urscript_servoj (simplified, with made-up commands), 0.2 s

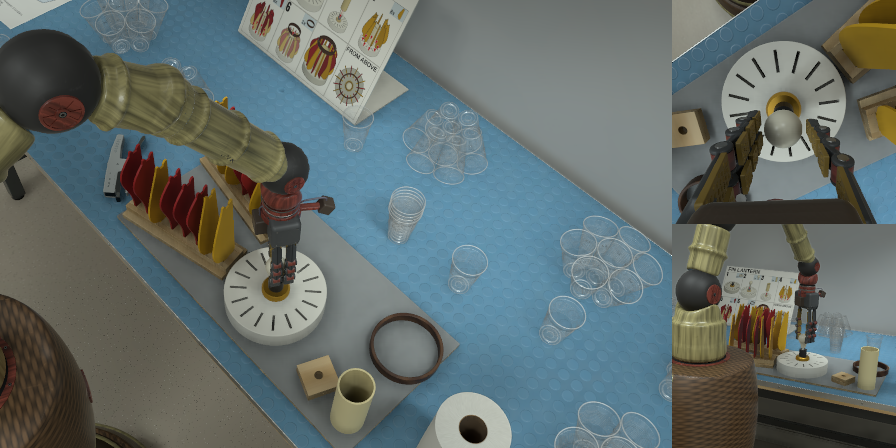R joints -4 18 30 92 0 40 -166, 594 36 979, -1 0 -100, 17 98 0, 52. Torso joints 291. Base. Camera 293 -598 2096, 32 49 -81, 90 -44 9
servoj([-0.0623, 0.3227, 0.5242, 1.6042, -0.0029, 0.6939, -2.9023])
rq_move(155)
set_torso([0.291])
set_base([0.000, 0.000, 0.0000])

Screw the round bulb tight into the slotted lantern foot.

servoj([-0.0623, 0.3227, 0.5242, 1.6042, -0.0029, 0.6936, -2.9014])
rq_move(182)
